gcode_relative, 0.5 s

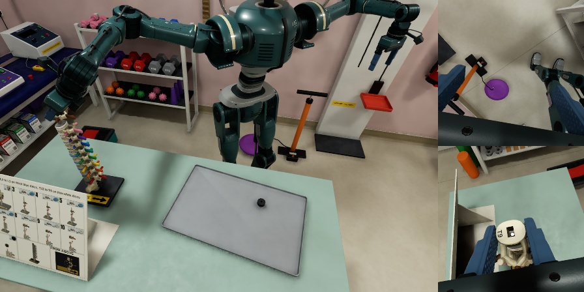R 83 -800 400, -45 -55 -71, -77 64 0, 34. L 294 469 366, 1 0 -100, 0 -100 0, 110. Base. Camera 820 -665 840, -61 36 -70, 49 87 2

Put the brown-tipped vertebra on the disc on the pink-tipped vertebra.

T1 G91 G1 X0.3 Y0.1 Z-23.9 A0.0 B0.0 C0.0 S27.8
